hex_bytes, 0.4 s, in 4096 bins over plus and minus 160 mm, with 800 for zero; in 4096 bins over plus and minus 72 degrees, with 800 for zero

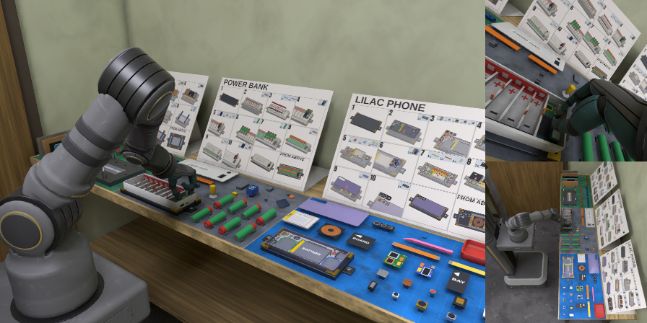R -160 457 926, -1 98 19, 78 -11 62, 10, tips 12 23 105, 13 55 105, 5 37 62. Base. Camera 494, -1 37 93, 100 2 0

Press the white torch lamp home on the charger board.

7F9815806800800800DE7800800800800800800800800800800800800
